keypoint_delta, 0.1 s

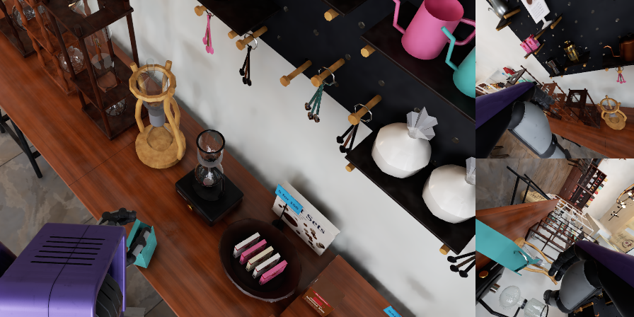R -211 1386 523, 67 7 74, -73 -5 68, 41, tips 26 48 217, 42 116 219, 11 116 219, -17 71 114, -38 69 104. L -509 600 761, 0 100 0, -2 0 -100, 168, tips 26 19 216, 37 -182 218, 7 -183 219, -22 -184 213, -49 -181 180. Camera 1674, 7 87 49, 100 -8 0

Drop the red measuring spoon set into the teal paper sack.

R518466485507499494494497506t500495500i500505500m500505500r500500502l501500500 L500500500500500500500500500
